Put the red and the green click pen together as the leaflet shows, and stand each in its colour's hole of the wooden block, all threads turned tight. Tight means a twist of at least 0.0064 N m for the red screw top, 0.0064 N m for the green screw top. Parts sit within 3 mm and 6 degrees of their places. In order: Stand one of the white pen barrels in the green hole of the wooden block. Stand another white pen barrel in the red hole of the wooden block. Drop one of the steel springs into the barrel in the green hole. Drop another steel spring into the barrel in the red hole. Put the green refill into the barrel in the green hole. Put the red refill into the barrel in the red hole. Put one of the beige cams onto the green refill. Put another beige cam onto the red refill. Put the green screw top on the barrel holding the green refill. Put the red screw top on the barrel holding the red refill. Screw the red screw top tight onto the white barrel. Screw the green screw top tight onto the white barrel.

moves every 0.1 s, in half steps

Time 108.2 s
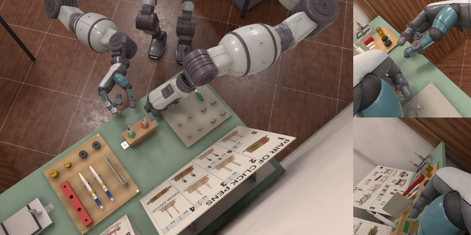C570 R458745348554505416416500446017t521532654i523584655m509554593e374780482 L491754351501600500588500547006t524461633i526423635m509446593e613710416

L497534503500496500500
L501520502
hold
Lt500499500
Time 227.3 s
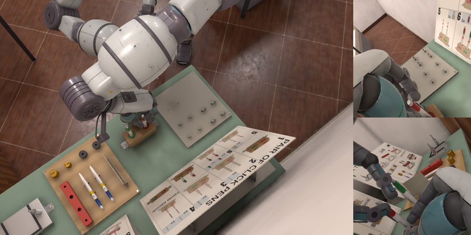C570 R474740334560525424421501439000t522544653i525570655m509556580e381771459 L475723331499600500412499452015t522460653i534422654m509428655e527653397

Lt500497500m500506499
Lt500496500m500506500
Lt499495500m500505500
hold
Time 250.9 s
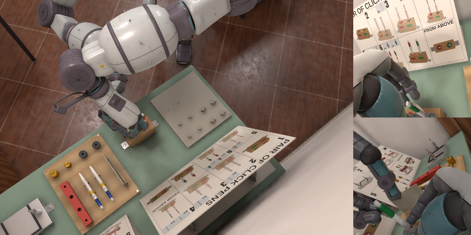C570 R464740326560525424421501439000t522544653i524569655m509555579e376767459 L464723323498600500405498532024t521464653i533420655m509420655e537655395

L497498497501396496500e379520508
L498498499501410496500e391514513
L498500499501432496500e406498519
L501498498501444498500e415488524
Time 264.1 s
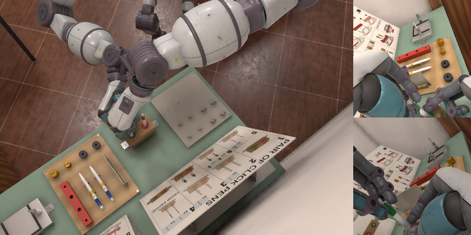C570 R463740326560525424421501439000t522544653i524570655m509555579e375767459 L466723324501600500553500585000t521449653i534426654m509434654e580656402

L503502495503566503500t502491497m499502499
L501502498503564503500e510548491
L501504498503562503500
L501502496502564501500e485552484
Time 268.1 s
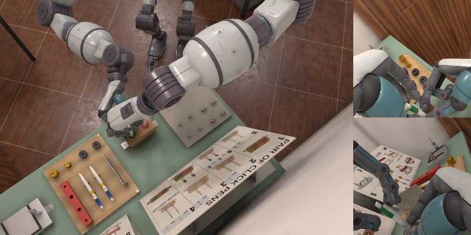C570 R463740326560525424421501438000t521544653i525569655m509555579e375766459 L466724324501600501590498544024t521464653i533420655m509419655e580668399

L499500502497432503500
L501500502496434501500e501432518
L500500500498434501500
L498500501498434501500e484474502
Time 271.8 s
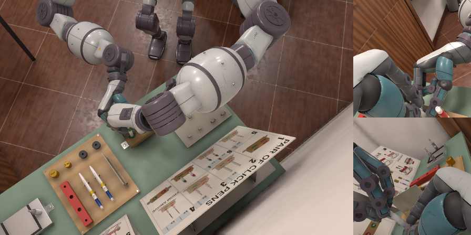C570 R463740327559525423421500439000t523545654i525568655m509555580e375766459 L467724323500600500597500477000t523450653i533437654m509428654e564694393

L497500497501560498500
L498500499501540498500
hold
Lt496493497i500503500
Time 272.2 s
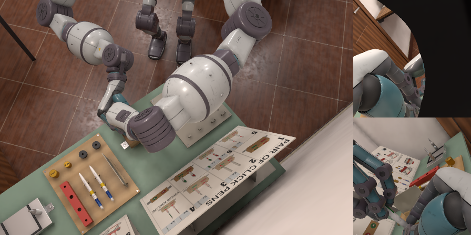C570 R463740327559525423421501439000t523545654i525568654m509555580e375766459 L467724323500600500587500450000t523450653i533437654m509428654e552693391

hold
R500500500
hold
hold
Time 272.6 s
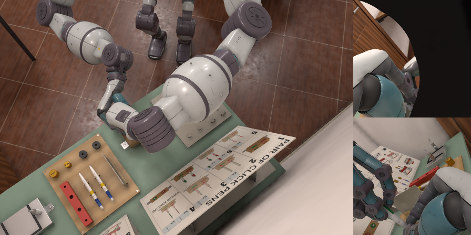C570 R463740327560525424421501439000t523546653i525567654m509555580e375766460 L467724323501600500587500450000t522450653i534438655m509428654e552693391

R503500497
R500500500 Lt496493497i499500499
hold
Rt500504498m500500501
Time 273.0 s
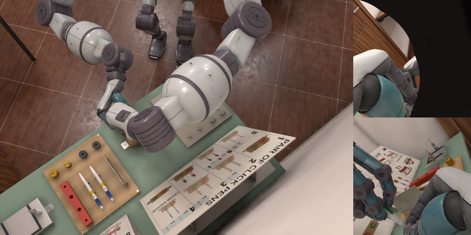C570 R462740327560525424421501439000t523548653i525566654m509555580e374766460 L467724323501600500587500450000t521450652i533438654m509427654e552693391

hold
R500500500
hold
hold
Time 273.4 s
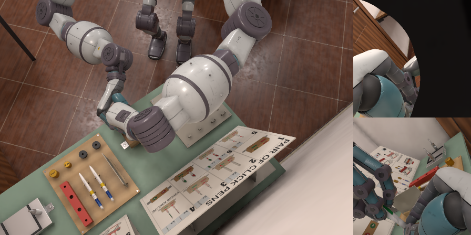C570 R462740327560525424421501439000t522549652i525566654m509555581e374766460 L467724323501600500587500450000t521450652i533437654m509427654e552693391

hold
hold
Rt500501500i500498500 Lt498496499i500500501
Rt500501500i500499500
Rt500499500i500501500
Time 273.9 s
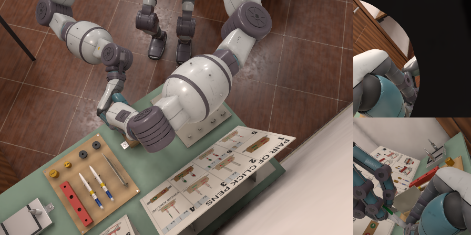C570 R462740327560525424421501439000t522548652i525566655m509555581e374766460 L467724323501600500587500450000t521451653i533437655m509427654e552693391

Li500501499
Rt500499500i500502500
Rt500498500
Rt500495500i499505500
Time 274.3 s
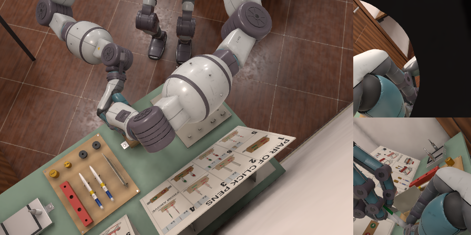C570 R462740327560525424421501438000t522547652i525568654m509556581e374766460 L467724323501600500587500450000t521451653i534437654m509427654e552693391

Rt500490501i498513500m500499505
Rt499489501i498514500m500497506
Ri499510501m500498506
Ri499503500m500499505
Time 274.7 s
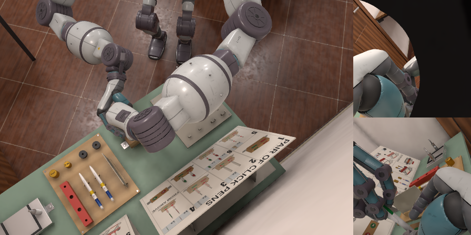C570 R462740327560525424421501438011t521536653i523582655m509553587e374766460 L467724323501600500587500450000t521451653i534437654m509427654e552693391

Rm500500503
R499500502i500499500m500500503
R495500510m500501503
R488500522
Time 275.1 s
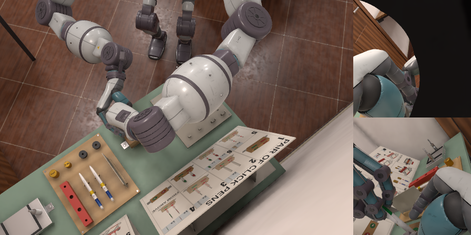C570 R462740329560525424421501438012t521535653i523581655m509553591e374767461 L467724323501600500587500450000t521451653i534437654m509427654e552693391

R480500533498502499500
R481504543494502495500e480514539
R487516549490504493500e490530551
R492522552485508490500e506548559
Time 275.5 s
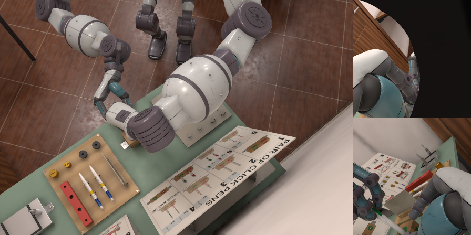C570 R458741338558518421420500441012t521535653i523581655m509554592e370770469 L467724323501600500587500450000t521451653i534437654m509427654e552692391

R497526553484508488500e517556566
R500524550484508488500e520550561
R501520539487506489500e526546555
R501514525490504495500e529542544
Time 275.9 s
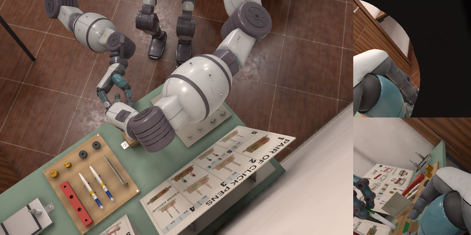C570 R457745348555506417417501445012t521535653i523581655m509554592e374781482 L467724323501600500587500450000t521451653i534437654m509427654e552692391

R501506510495502497500
hold
hold
R500502500 Lt499495498
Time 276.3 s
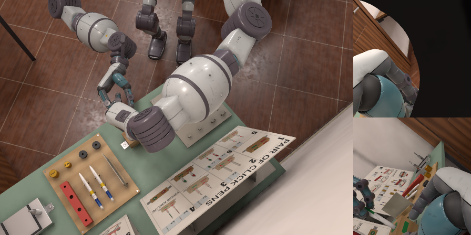C570 R457746349555504416416501445012t521535653i523581655m509554592e376784485 L467724323501600500587500450000t521451653i534437654m509427654e552692391

hold
R500500500
L500502500
L501502502
L501504504
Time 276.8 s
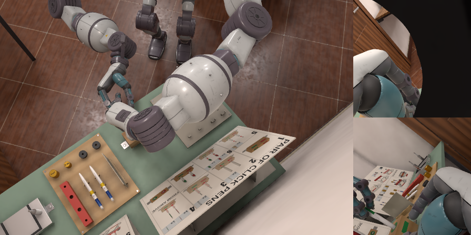C570 R457746349555504416416501445012t521535653i523581655m509554592e376784485 L467724323501600500587500450000t521451652i534437654m509427654e552693391

L501504504
Lt500495499i499503499
hold
hold
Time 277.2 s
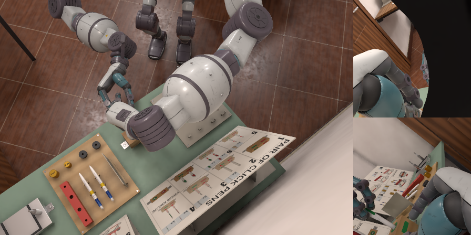C570 R457746349555504416416501445012t521535653i523581655m509554592e376784485 L467724323501600500587500450000t521451653i533438654m509427654e553693391

hold
Lt500497499i500501500m500502499
Lt500499500i500501500m500501500
Lt500501500i500499500m500499500
hold
Lt500501500i500498500m500499500
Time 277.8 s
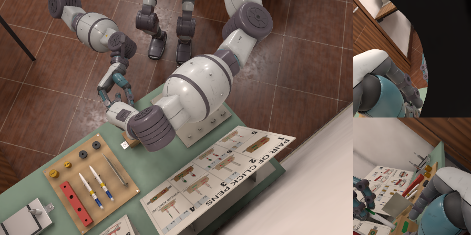C570 R457746349555504416416501445012t521535653i523581655m509554592e376784485 L467724323501600500587500450001t521452653i533437654m509426654e553693391

Lt500502500i500498500m500499500
Lt500505500i500493501m500495500
Lt500509500i500490499m500490500
Lt500511500i501479499m500486500
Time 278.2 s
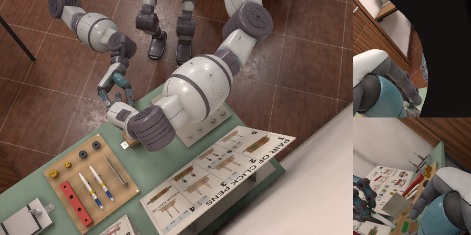C570 R457746349555504416416501445012t521535653i523581655m509554592e376784485 L467724323501600500587500450014t521458653i533430654m509419654e553693391

Lt500510500i500481499m500487500
Li500489501m500495500
Lt501504500i500499501m500501500
L500492500m500505500
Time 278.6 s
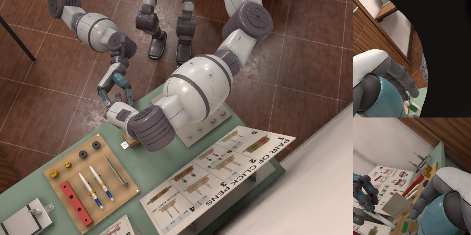C570 R457746349555504416416501445012t521535653i523581655m509554592e376784485 L467724323501600500587500450032t521467653i534416654m509412654e553693391

L500476500m500504500
L500458500m500504500
L500448500
L502442508500496500500
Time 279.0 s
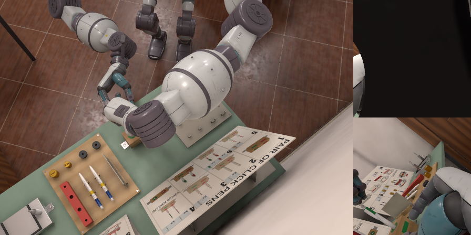C570 R457746349555504416416501445012t521535653i523581655m509554592e376784485 L467715324501600500587500450030t522467653i534417654m509416654e552689391

L504438520500484500500e535474505
L510438535500468500500e572480511
L520442555500452500500e607490519
L523448566500440500500
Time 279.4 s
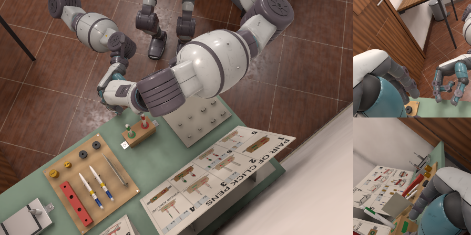C570 R457746349555504416416501445012t521535653i523581655m509554592e376784485 L469703331501600500596499471030t522467653i534417654m509416654e566685393

L522450569501438502500
L515456560501446504500
L511470545501462504500
L508484527501478502500
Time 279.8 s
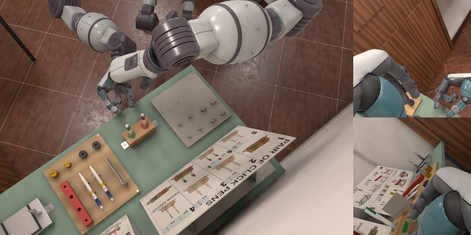C570 R457746349555504416416501445012t521535653i523581655m509554592e376784485 L473694344501600500599500512030t522467653i534417654m509416654e585682399

L503494512501490502500
Le507492504
hold
hold
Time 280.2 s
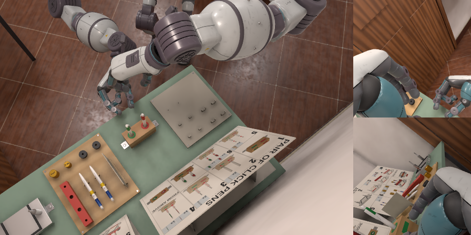C570 R457746349555504416416501445012t521535653i523581655m509554592e376783485 L473693345500600500599500514030t522467653i534417654m509416654e587681400

hold
hold
hold
hold
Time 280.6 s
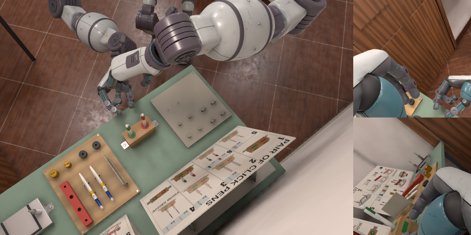C570 R457746349555504416416501445012t521535653i523581655m509554592e376783485 L473693345500600500599500514030t522467653i534417654m509416654e587681400

hold
hold
hold
hold
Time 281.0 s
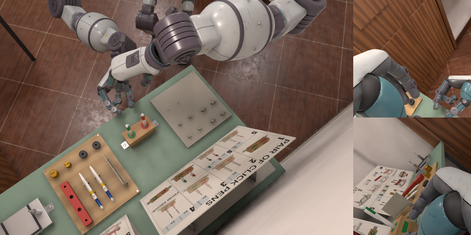C570 R457746349555504416416501445012t521535653i523581655m509554592e376783485 L473693345500600500599500514030t522467653i534417654m509416654e587681400

done
